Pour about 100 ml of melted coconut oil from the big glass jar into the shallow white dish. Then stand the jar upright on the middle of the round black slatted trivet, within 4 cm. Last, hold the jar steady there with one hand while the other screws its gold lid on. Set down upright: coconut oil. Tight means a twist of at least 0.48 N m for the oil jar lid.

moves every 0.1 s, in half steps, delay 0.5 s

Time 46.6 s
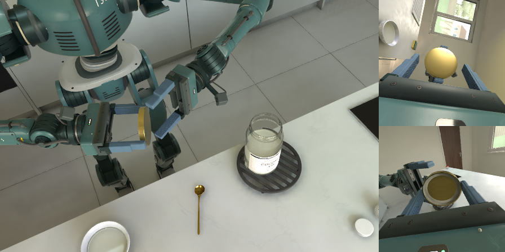C554 R463653363600500502502500400085e333651366 L465653364443500417499400500101e533653473

hold
L500500500500500500492
hold
L500500500500500500492
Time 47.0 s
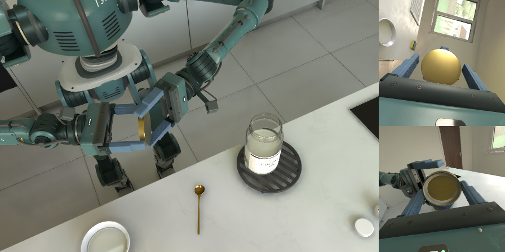C554 R463653363600500502502500400085e333651366 L461653360443500418500400500101e532651468

hold
L500500500500500500492
hold
hold
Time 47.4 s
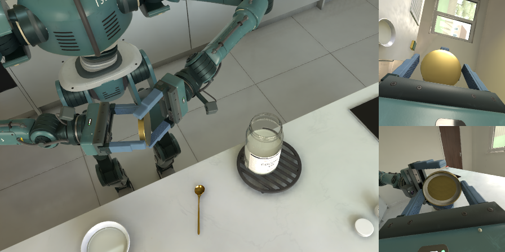C554 R463653363600500502502500400085e333651366 L461653359444500417500400500093e532651468

hold
L500500500500500500492
hold
hold
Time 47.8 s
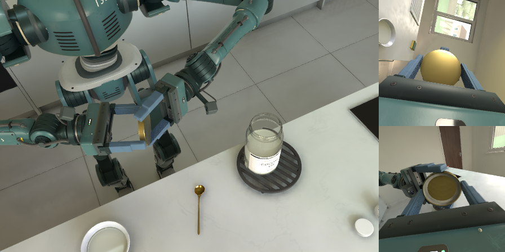C554 R463653363600501502502500400085e333651366 L461652359444500417500400500085e532651468

R500500500500500498525
hold
hold
hold
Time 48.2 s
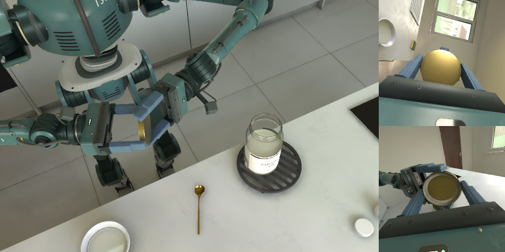C554 R463653363600501502502500400085e333651366 L461652359444500417500400500085e532651468

hold
hold
hold
hold
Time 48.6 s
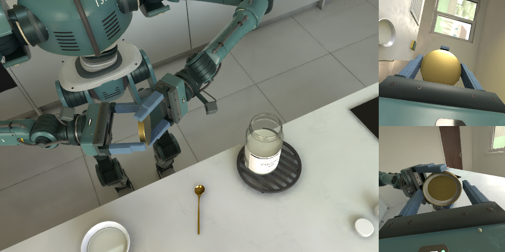C554 R463653363600500502502500400102e333652367 L461653359444500417500400500085e532651468

R496500502
R486500500
R463502504
R436502511 L502500502
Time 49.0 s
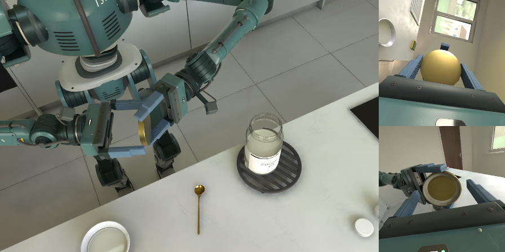C554 R463653363600500502502500400110e333652367 L461653359444500417500400500085e532651468

R414504529500500502500 L513500505501498494500
R402506548 L531504513502496484500
R418512555500498502500 L550506521505496474500
R454522551500496504500 L567510527508496467500
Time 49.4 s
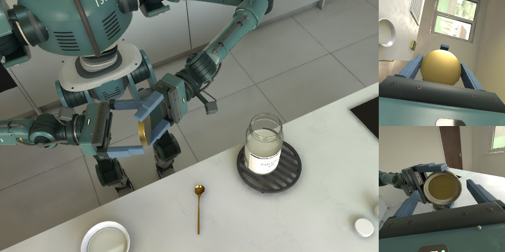C554 R461653363600500501501500400110e329650368 L461653359444500417500400500085e532651468

R485528545499496506500 L577512530508496463500e504446557
R510532533499496506500e506578503 L568510525505496468500e503456549
R524530519499498506500e525580493 L552506520505496476500e498468534
R533528512500498504500e534562488 L545506515504496478500e499478530
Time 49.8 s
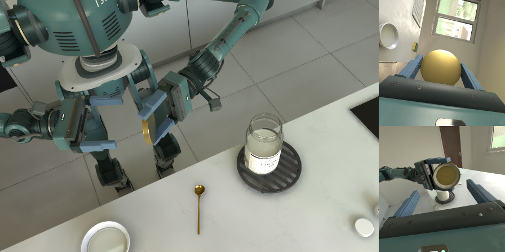C554 R442654371600501501501500400110e311648377 L466653361445505416491400499085e533645474

R535526510500498504500e538550488 L543506515504496478500e499484526
R535528510500498504500e537546490 L544506517504496480500e499486526
R553542514499496506500e558552486 L560506525505496470500e496484536
R582562521499494510500 L587510534507494456500e495484546
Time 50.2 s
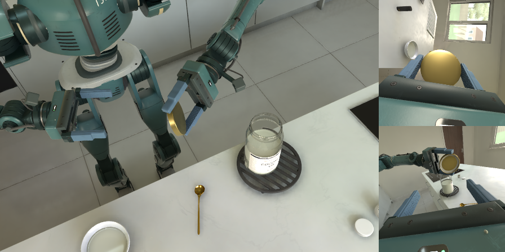C554 R440660379600505504504500400110e311661378 L481655367451522415468406494085e534636484

R604574525499494514500 L599512537510492449500e497496548
R608578526499494514500 L589510534510492447500
R608576522499494514500 L574508526510492445500e498500522
R607570514499494512500 L560506521510492445500e499500512
